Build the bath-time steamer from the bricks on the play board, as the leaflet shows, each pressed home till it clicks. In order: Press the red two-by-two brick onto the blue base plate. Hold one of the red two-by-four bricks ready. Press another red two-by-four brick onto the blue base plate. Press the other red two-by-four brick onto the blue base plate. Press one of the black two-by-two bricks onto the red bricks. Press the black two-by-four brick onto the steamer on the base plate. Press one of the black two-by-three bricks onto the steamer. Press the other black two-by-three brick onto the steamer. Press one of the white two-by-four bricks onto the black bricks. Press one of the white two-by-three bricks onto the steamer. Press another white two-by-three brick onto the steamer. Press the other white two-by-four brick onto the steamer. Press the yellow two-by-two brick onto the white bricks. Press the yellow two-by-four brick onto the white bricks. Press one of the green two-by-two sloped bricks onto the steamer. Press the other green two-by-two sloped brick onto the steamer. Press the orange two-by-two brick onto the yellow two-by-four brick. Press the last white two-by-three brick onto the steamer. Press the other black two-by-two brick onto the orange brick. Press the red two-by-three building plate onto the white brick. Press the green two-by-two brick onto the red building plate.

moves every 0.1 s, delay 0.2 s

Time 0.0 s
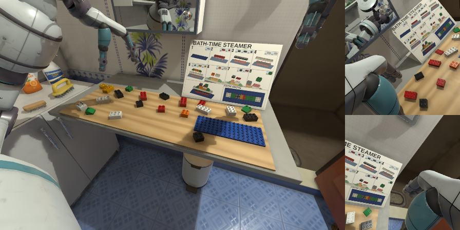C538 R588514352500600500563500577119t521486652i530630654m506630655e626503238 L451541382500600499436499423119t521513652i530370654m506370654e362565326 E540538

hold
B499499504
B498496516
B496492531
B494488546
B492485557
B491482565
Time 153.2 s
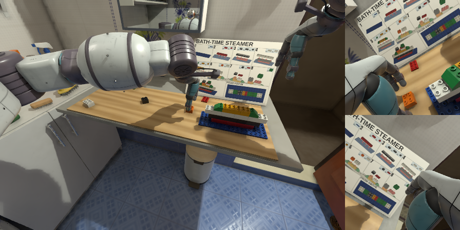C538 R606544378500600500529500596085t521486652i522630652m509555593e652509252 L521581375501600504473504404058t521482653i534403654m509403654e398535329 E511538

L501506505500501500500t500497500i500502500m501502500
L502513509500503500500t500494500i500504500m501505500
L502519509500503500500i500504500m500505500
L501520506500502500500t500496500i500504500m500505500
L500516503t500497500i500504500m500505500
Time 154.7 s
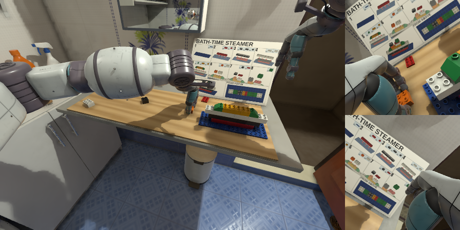C538 R606544378500600500529500596085t521486652i522630652m509555593e652509252 L521591378501600504469504405030t522470653i534419654m509420655e398541329 E511538

L501469499t501479495i498506498m500510496e500480500
L506457496t503467490i498512496m499515494
L513455491t503465488i498516495m499517493
L525458484t503465488i498516495m499518493e522476507
L536465477e533477510
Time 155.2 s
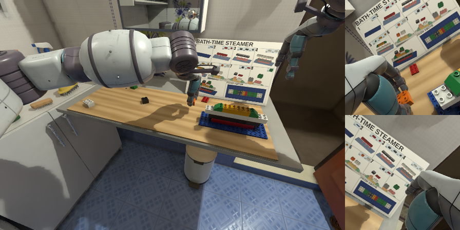C538 R606544378500600500529500596085t521486652i522630652m509555593e652509252 L524575377501600504469504405025t522467653i533420654m509421654e401533330 E511538

L543475473i498516495e539481511
L545485471m498518492e544488511
L544491472e543489509
L539497475e539493507
L528500482e528495504
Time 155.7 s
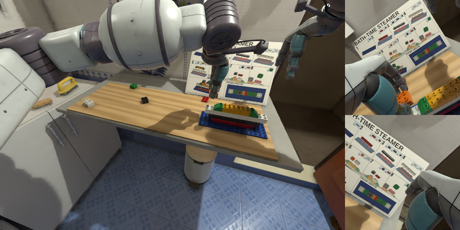C538 R606544378500600500529500596085t521486652i522630652m509555593e652509252 L546562363501600504469504405025t522467653i533420654m508422655e421523335 E511538

L518501489
L508501495
hold
hold
hold
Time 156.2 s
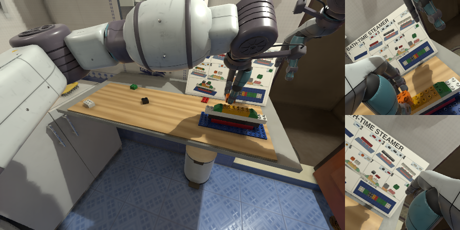C538 R606544378500600500529500596085t521486652i522630652m509555593e652509252 L555563357501600504469504405025t522467653i533420654m508422655e430523337 E511538

hold
hold
hold
hold
hold
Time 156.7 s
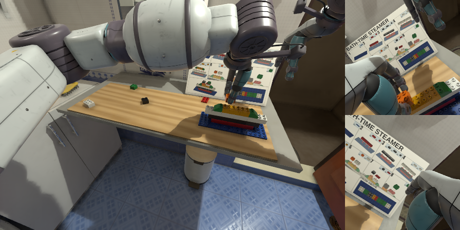C538 R606544378500600500529500596085t521486652i522630652m509555593e652509252 L554563357501600504469504405025t522467653i533420654m508422655e430523336 E511538

L500502500500502500500
L500504501500505500500
L500506501499504501500
L500507501499503501500
L501510500
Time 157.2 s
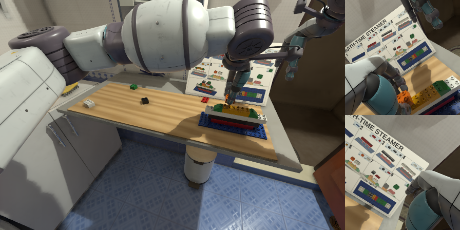C538 R606544378500600500529500596085t521486652i522630652m509555593e652509252 L554565358501600504465503406025t522467653i533420654m508422655e429524336 E511538

L500512500
L500510499t502466488
L500507500
L498504501
L497502501
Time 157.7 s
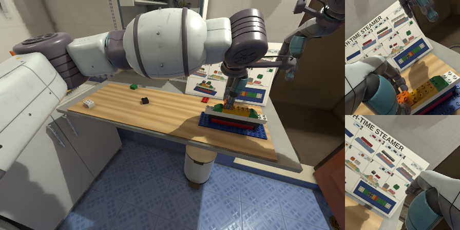C538 R606544378500600500529500596085t521486652i522630652m509555593e652509252 L555570358500600503464503407025t522467653i533420654m508422654e429527337 E511538

L500502501
L503502501
L502502501
L499503502
L498505500e497500500
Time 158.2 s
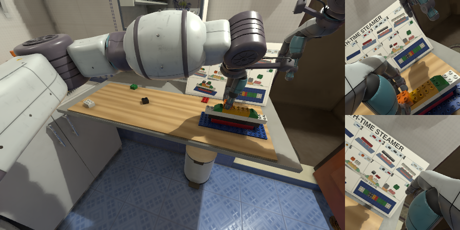C538 R606544378500600500529500596085t521486652i522630652m509555593e652509252 L555570358500600503464503407025t521467653i533420654m508422654e429528337 E511538

L499509499e499500500
L500513499
L500513499
L500514500t504465488
L500514500
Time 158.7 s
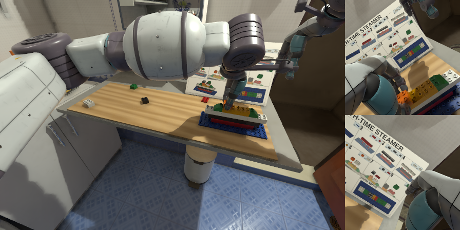C538 R606544378500600500529500596085t521486652i522630652m509555593e652509252 L555571358501600504464504407025t521466653i533420654m508422654e429527337 E511538

hold
hold
hold
hold
hold
